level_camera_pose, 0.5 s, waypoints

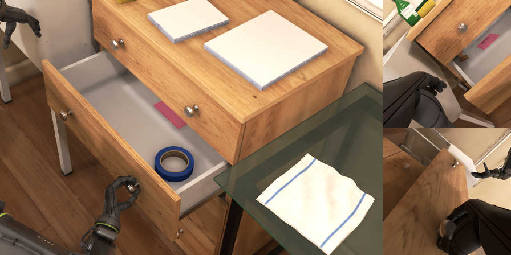R -61 1155 868, 77 0 64, -61 -26 74, 13, tips 13 26 103, 16 55 105, 4 49 103, -10 50 102, -23 52 92. L -400 975 1228, 0 100 0, -77 0 -64, 81, tips 13 10 103, 18 -89 104, 3 -90 105, -11 -90 102, -24 -88 86. Camera 1214, 6 72 69, 100 -8 0
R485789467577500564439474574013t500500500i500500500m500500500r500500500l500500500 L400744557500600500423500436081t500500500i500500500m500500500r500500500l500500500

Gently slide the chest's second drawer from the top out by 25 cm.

R472789457577500564438474574000t504528486i500480492m500499499
